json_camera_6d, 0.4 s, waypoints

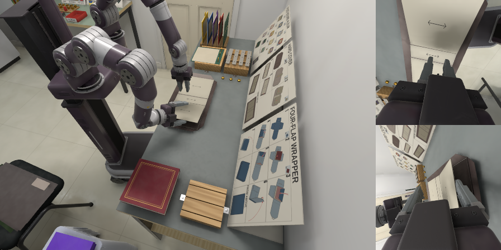R -20 -60 930, 76 -17 63, -12 91 39, 84. L -19 -192 1009, 11 63 77, -95 -16 27, 28. Base. Camera 1604, -3 -61 -79
{"right": {"position": [-0.020, -0.060, 0.930], "rotation": [0.640, 0.371, -0.673, -0.118, 0.913, 0.391], "gripper": 0.084}, "left": {"position": [-0.019, -0.192, 1.009], "rotation": [-0.288, 0.762, -0.580, -0.951, -0.158, 0.265], "gripper": 0.028}, "base": [0.000, 0.000, 0.000]}

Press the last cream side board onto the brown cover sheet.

{"right": {"position": [-0.020, -0.044, 0.944], "rotation": [0.639, 0.371, -0.673, -0.118, 0.913, 0.391], "gripper": 0.084}, "left": {"position": [-0.019, -0.192, 1.009], "rotation": [-0.288, 0.762, -0.580, -0.951, -0.157, 0.266], "gripper": 0.028}, "base": [0.000, 0.000, 0.000]}
